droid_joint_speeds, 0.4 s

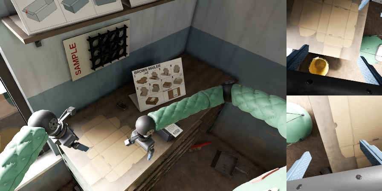R joints 58 32 -87 116 57 -88 -15, 574 7 153, 2 2 -100, 99 16 3, 110. L joints 56 62 -64 115 88 -71 -34, 692 268 318, 6 -42 -90, -99 -16 1, 110. Torso joints 916. Base. Camera 199 342 1026, 55 -46 -69, -59 -81 7

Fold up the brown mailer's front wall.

[0.00, 0.00, -0.01, 0.01, 0.03, -0.04, 0.02, 0.00, 0.00, 0.00, 0.00, 0.00, 0.00, 0.00, 0.00, 0.00, 0.000, 0.000, 0.000, 0.000]
